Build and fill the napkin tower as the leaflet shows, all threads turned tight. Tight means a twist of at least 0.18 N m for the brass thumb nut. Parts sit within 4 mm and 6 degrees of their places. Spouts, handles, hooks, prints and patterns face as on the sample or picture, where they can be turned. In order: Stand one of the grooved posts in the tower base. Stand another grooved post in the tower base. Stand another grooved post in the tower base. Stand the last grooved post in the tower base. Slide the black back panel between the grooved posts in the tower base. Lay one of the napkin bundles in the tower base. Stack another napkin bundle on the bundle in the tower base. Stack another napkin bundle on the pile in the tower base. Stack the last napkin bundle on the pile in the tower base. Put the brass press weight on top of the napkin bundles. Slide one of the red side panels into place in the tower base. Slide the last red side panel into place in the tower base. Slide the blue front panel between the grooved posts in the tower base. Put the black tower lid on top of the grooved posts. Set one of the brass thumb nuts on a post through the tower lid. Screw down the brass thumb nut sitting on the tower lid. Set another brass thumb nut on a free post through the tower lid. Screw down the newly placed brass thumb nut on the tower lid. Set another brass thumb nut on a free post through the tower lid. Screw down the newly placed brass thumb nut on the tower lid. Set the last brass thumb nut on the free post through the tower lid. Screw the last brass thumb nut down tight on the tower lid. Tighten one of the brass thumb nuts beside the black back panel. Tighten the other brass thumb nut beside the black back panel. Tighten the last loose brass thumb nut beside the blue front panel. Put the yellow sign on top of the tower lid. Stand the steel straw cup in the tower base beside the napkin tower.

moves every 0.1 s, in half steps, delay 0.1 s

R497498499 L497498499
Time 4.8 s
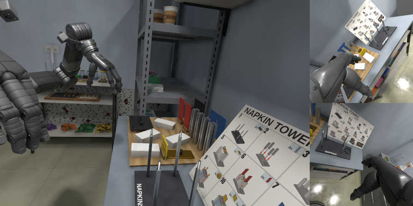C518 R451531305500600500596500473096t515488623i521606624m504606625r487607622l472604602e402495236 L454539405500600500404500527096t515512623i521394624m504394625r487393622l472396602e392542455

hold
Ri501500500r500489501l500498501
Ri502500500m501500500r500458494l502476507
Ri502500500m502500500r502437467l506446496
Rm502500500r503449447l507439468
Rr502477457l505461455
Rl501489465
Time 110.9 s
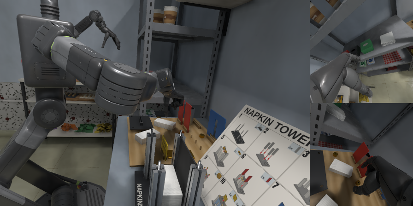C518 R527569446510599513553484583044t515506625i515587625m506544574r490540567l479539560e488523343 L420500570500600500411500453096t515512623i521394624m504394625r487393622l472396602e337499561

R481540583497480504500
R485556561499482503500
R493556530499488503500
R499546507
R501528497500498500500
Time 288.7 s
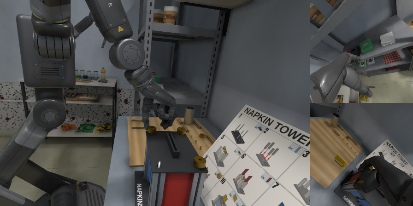C518 R510552364501600500593500538036t518518625i524569626m506569625r490540566l479539559e451438343 L420500570500600500411500453096t515512623i521394624m504394625r487393622l472396602e337499561

R524500490t499508499
R520500481t497506499
R514500475t494506499
R505500471t492502500
R493502472t491499500
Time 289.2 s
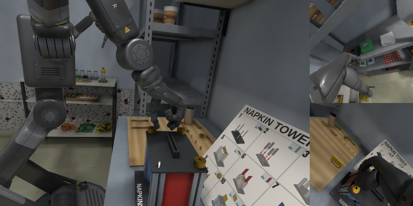C518 R514552361501600500593499538023t520531623i524569626m506569625r490540566l479539559e447443335 L420500570500600500411500453096t515512623i521394624m504394625r487393622l472396602e337499561

R482504478t491495501
R475504486t493491502
R471504496t496488502
R473504509t500487503
R476502519t504488502e522466545
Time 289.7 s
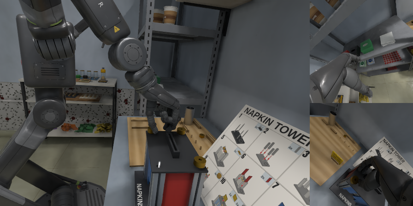C518 R510552358501600500593499538025t507529623i524569626m506569625r490540566l479539559e442444332 L420500569500600500411500454096t515512623i521394624m504394625r487393622l472396602e337499561

R479500526t507492502e528464553
R484500521t509496501e524472544
R488502499t507501500e496496504
R493500481t502505499e470514470
R496500482t500506499
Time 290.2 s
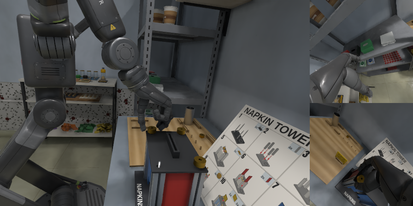C518 R505552360501600500592499538034t516520625i524569626m506569625r490540566l479539559e444439338 L420500570500600500411500454096t515512623i521394624m504394625r487393622l472396602e337499561

hold
hold
hold
R510500497
R515500495
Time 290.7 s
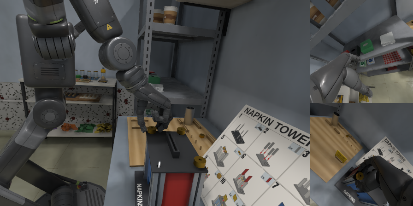C518 R505552359500600500593500538030t515524624i524569626m506569625r490540566l479539559e443440336 L420500570500600500411500453096t515512623i521394624m504394625r487393622l472396602e337499561

R513498509e512500505
R510498529e539478543
R514500533e548476552
R520500528t501504500e538488537
R528498515t502507500e522500513
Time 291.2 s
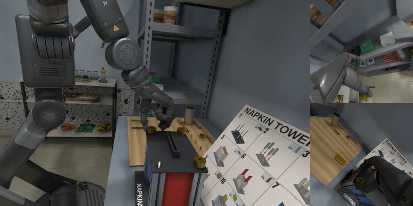C518 R508553363500600500593500538036t515518625i524569626m506569625r490540566l479539559e450438343 L420500570500600500411500454096t515512623i521394624m504394625r487393622l472396602e337499561

R531498505t501509499
R530500492t498510499
R526500480t496509498
R517500471t494506499
R506500468t493501499
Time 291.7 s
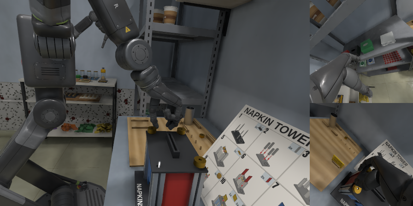C518 R514552362501600500593499538023t518531623i524569626m506569625r490540566l479539559e449441337 L420500570500600500411500453096t515512623i521394624m504394625r487393622l472396602e337499561

R494502470t494497500
R485502478t496494501
R477500489t498492501
R475500499t500491502
R478500509t502491502
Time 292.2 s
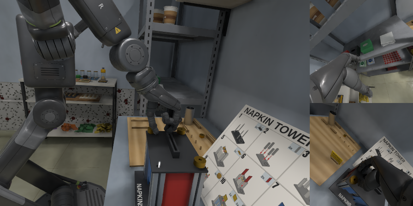C518 R510552357501600500592499538025t510529623i524569626m506569625r490540566l479539559e441445330 L420500569500600500411500454096t515512623i521394624m504394625r487393622l472396602e337499561

R480500519t504492502
R482498527t506495501
R486498525t507498500
R490500503t505501500
R493500481t501503500
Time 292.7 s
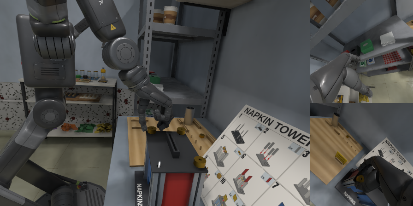C518 R505552361501600499592500538034t516520625i524569626m506569625r490540566l479539559e445438340 L420500570500600500411500453096t515512623i521394624m504394625r487393622l472396602e337499561

R496500478500492500500t499503500e421564408
R499500489500484500500t498503500e410598386
R501500497500478500500e425604403
R503500501501476502500
R506500504501476502500e472566458
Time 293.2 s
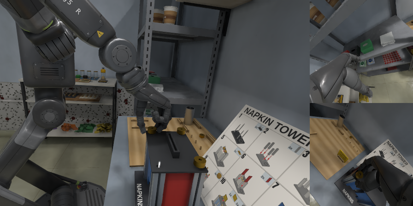C518 R504553357501600500586499550030t515524625i524569626m506569625r490540566l479539559e428459318 L420500569500600500411500454096t515512623i521394624m504394625r487393622l472396602e337499561

R504498504498476501500
R503498501498474501500t500503500i500498500
R501500502500462500500t500506500i500494500m500496501
R502500499500452500500t500506500
R503498501500460500500t500506500i500494500m500495500
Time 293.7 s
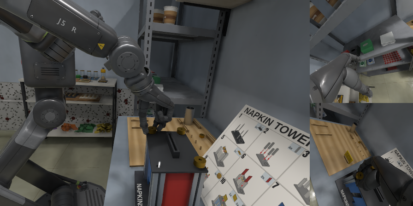C518 R505553358500600500568500574022t515529625i524565626m506567626r490540566l479539559e425475310 L420500570500600500411500454096t515512623i521394624m504394625r487393622l472396602e337499561

Rt500506500i500498500m500499500
Rt500506498i499496499m500496499
Rt501515495i499492497m500492497r500501498l500500498
R503500501500518500500t502524491i498487496m500488495r500500497
R502500499500540500500t502526489i498486495m500488494l501500497
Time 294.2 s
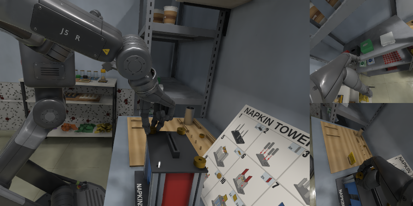C518 R505553358500600500565500576017t515531625i524563625m506564625r490540564l479540558e426476310 L420500569500600500411500453096t515512623i521394624m504394625r487393622l472396602e337499561

R502498499499546498500t502527489i498486495m500487494r500500497
R503498501499538498500t503528489i497485495m499486494r500500497l501501498
R503498501500530500500m499485494r500500497l500500498
R504498498500526500500i497486495r500500497l500500498
R503498496500526500500l500500498e524436539
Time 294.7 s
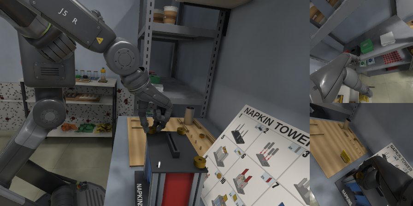C518 R505553358500600500585500552016t515532624i524562626m506564625r491540560l479540555e428460317 L420500570500600500411500453096t515512623i521394624m504394625r487393622l472396602e337499561

R504498498500528500500r500501497l500501498e534428550
R501500502501526502500e517460530
R501500502501532502500
R500500500500546500500r499501499l500501498
R502498499499558498500
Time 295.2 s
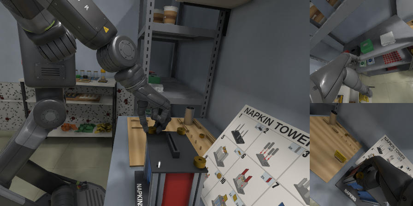C518 R505553358500600500595500530016t514532624i524562625m506565625r491541557l479541552e430454321 L420500570500600500411500454096t515512623i521394624m504394625r487393622l472396602e337499561

R502498499500566500500
R502498499500580500500r500502499
R503498501498588501500
R503498501500578500500
R502498499500560500500
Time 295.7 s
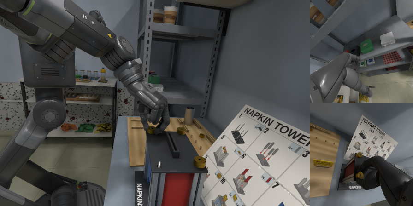C518 R505553359501600500592499460016t515532624i524562625m506564625r490543556l478542551e435475311 L420500570500600500411500453096t515512623i521394624m504394625r487393622l472396602e337499561

R501498497498534501500
R501498497498512501500
hold
hold
Rt502525490i498487496m499487495
Rt501512496i499494498m500494498
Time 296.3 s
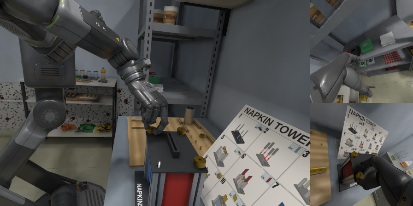C518 R505553359501600500585499447018t516531625i525563626m507565626r490543556l478542551e440478311 L420500570500600500411500453096t515512623i521394624m504394625r487393622l472396602e337499561

R502498499t500499500i500501500m500501500
hold
R501498502501498502500t500499500i500502500m500502500
R501498502501494502500t500499500i500502500m500502500
R501500502500476500500t500497500i499504500m500504500
R503500501500454500500t500494500i499505500m500505500r500498504l500499504
R501500502500428500500i499503500m500502500r500499504l500499503
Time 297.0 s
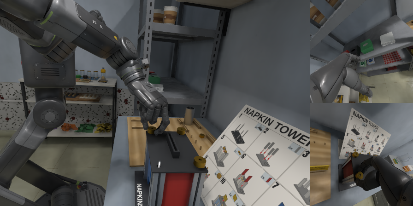C518 R505553359500600500593500462027t516527625i524568626m506570626r490542557l478541551e435474311 L420500569500600500411500454096t515512623i521394624m504394625r487393622l472396602e337499561

R500500500500414500500t500497500r500498507l501498505
R502500499500418500500l500500503
R503498501500432500500r500500503l500500503
R503500501500442500500r500500502l500500503
R503500501500450500500r500500502l500500502e533416553
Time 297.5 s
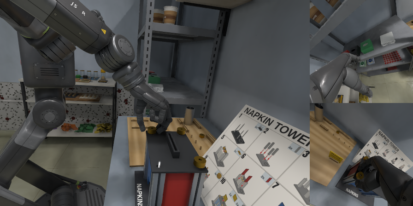C518 R504553359500600500597500526031t515524625i523569626m506570626r490541564l478540557e428459317 L420500569500600500411500453096t515512623i521394624m504394625r487393622l472396602e337499561

R505498497499462498500e533436544
R505496497499472498500r500500502l500499501
R504498498502476499500
R499500503503474501500e466570454
R501500502501472502500l501500500
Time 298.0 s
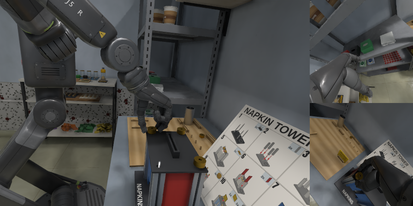C518 R505552358501600500586499551031t515524625i523569626m506570626r490541566l478539559e427460317 L420500569500600500411500454096t515512623i521394624m504394625r487393622l472396602e337499561

R501500502498472501500
R504500503500472500500t500503500i500497500m500497500
R503500501500464500500t500506500i500494500m500494500
R503500501500454500500i500494500m500494500
R503500501500462500500t499506500i500494500m500494500
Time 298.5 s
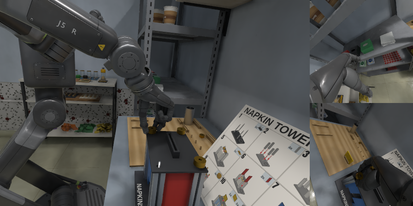C518 R505552358501600500570500571023t516528625i523565626m506566626r490541566l479539559e425473311 L420500570500600500411500453096t515512623i521394624m504394625r487393622l472396602e337499561

R501500502t499502499i500493499m500499499
Ri500497499m500498499
R501500502498502501500t500511497i499495498m500494497r500500499
R502500499498524501500t502521494i498491497m499489496r500500497l500500498
R502498499500548500500t502522493m499489496e494432523
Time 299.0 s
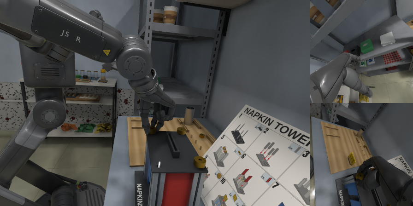C518 R505553358500600500565500576017t515530624i524561625m506564625r490541565l479539559e426477310 L420500569500600500411500453096t515512623i521394624m504394625r487393622l472396602e337499561

R502498499500550500500i499491497r500500497l501500497
R503498501500536500500t502522492i498488496m500487495r500500497
R503498501500528500500t502524491i498487495m500485494l501501498
R502498499499526498500r500500497l500500498e519440533
R502498499499524498500t502526489i498486495m499485493l500500498
